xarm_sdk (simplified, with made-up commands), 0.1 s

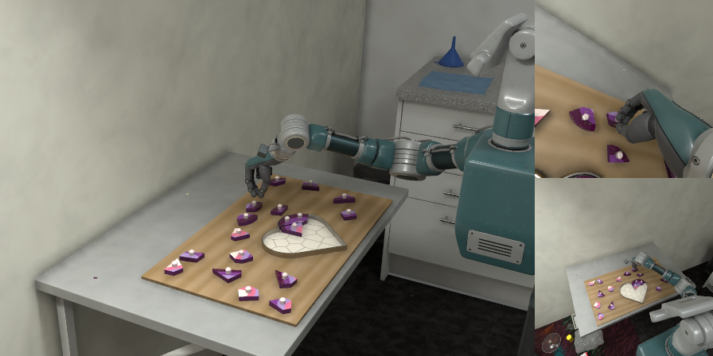R 657 -172 68, 0 0 -100, 97 -24 0, 2, tips 15 39 124, 24 56 125, 6 56 125, -10 40 65, -21 39 58. Base. Camera -103 1299 849, 41 -82 -41, -89 -45 2
arm.set_servo_cartesian([657.1, -171.5, 68.2, -180.0, -0.2, 76.2])
arm.set_gripper_position(17)
arm.move_thumb(15.3, 39.3, 123.8)
arm.move_index(23.5, 56.4, 125.2)
arm.move_middle(6.4, 56.1, 125.0)
arm.move_ring(-9.8, 40.1, 64.5)
arm.move_little(-21.0, 39.3, 58.3)
base.move(0.0, 0.0, 0.0)

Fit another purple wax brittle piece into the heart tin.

arm.set_servo_cartesian([671.9, -179.9, 54.8, -180.1, -0.2, 67.2])
arm.set_gripper_position(174)
arm.move_thumb(15.4, 29.6, 123.7)
arm.move_index(24.3, 64.0, 125.2)
arm.move_middle(6.4, 64.3, 125.0)
arm.move_ring(-9.8, 40.1, 65.5)
arm.move_little(-21.2, 39.3, 59.9)
base.move(0.0, 0.2, 0.0)
